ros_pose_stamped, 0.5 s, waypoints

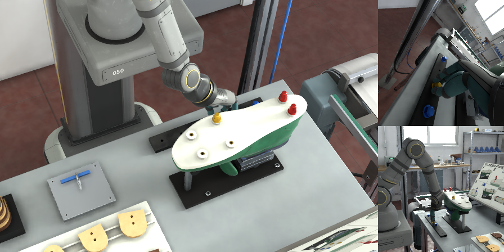R 361 139 25, 1 0 -100, 20 98 0, 10, tips 12 25 105, 21 46 106, 5 49 106. Base. Camera 1105 -370 1223, -51 29 -81, 44 90 5
pose: {position: {x: 0.3614, y: 0.1388, z: 0.0249}, orientation: {x: 0.102, y: 0.995, z: -0.001, w: 0.003}}
gripper: {position: 0.0099}
thumb: {thumb_x: 0.0125, thumb_y: 0.0248, thumb_z: 0.1048}
index: {index_x: 0.0205, index_y: 0.0458, index_z: 0.1062}
middle: {middle_x: 0.0055, middle_y: 0.0489, middle_z: 0.1059}
base: {forward: 0.0000, left: 0.0000, turn_left: 0.000}

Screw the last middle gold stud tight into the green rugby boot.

pose: {position: {x: 0.3621, y: 0.1386, z: 0.0314}, orientation: {x: 0.100, y: 0.995, z: -0.001, w: 0.001}}
gripper: {position: 0.0000}
thumb: {thumb_x: 0.0136, thumb_y: 0.0350, thumb_z: 0.1023}
index: {index_x: 0.0193, index_y: 0.0439, index_z: 0.1042}
middle: {middle_x: 0.0053, middle_y: 0.0442, middle_z: 0.1038}
